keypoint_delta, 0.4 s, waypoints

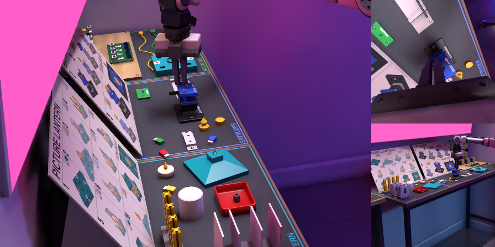R -57 675 1466, 0 100 0, 98 0 -18, 7. Camera 763, -3 48 88, 100 7 0

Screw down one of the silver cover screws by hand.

R499500500485500495516500508
